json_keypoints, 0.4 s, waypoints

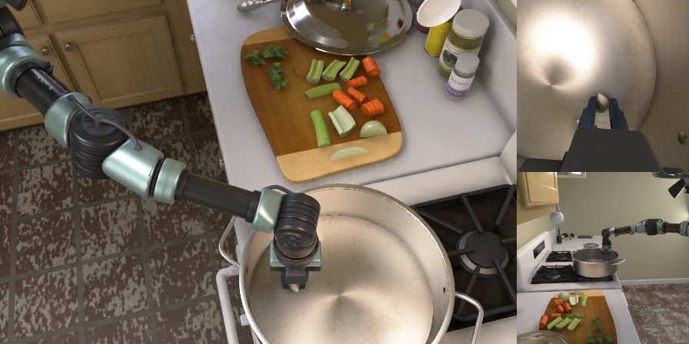R 640 3 61, -1 0 -100, -85 -52 0, 18. Camera 804 -307 971, -32 44 -84, 84 53 -4
{"arm": {"points": [641.0, 2.5, 180.8, 656.3, 12.7, 60.7, 624.0, -7.1, 60.9]}}

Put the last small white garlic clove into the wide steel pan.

{"arm": {"points": [640.1, 3.2, 178.7, 665.4, 18.6, 58.6, 614.5, -13.0, 58.8]}}
